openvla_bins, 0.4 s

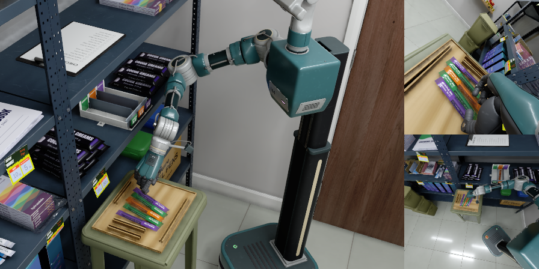R -184 190 1807, -17 77 62, -39 52 -76, 17, tips 17 25 106, 17 69 108, 6 44 74, -10 40 66, -21 39 59. Base. Camera 1536, 5 -79 -61

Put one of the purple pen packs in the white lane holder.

143 146 126 127 133 129 36 128 129 128 128 126 128 128 128 128 128 128 128 128 128 128 128 128 128
